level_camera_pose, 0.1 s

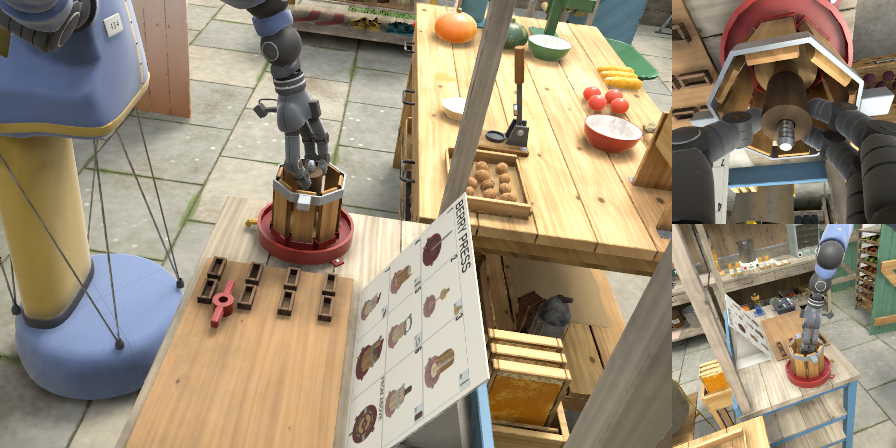R 15 665 1111, 28 96 -9, 33 -1 95, 37, tips 0 -30 176, 15 32 178, -15 28 178. Base. Camera 1689, 6 58 81, 99 -10 0
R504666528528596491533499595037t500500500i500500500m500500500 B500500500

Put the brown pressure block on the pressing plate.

R503666528528596491533499595025t500499500i500501500m500501500
